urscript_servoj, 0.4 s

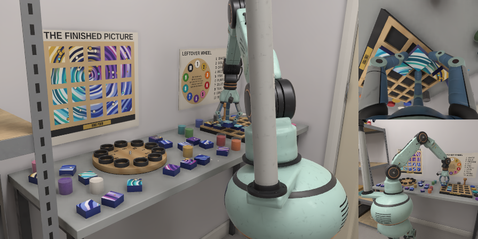R joints 57 37 92 9 48 -60, 282 -454 922, 0 2 -100, 100 -6 0, 49, tips 0 -32 146, 28 16 146, -29 16 146. Torso joints 279. Base. Camera -272 890 1297, 50 -83 -25, -85 -52 2
servoj([0.9944, 0.6409, 1.6114, 0.1634, 0.8388, -1.0444])
rq_move(168)
set_thumb([0.000, -0.032, 0.146])
set_index([0.028, 0.016, 0.146])
set_middle([-0.029, 0.016, 0.146])
set_torso([0.279])
set_base([0.000, 0.000, 0.0000])

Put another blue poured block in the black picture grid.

servoj([1.0080, 0.6636, 1.6077, 0.1547, 0.8138, -1.1455])
rq_move(195)
set_thumb([0.000, -0.028, 0.145])
set_index([0.021, 0.014, 0.144])
set_middle([-0.022, 0.012, 0.144])
set_base([0.000, 0.000, 0.0001])
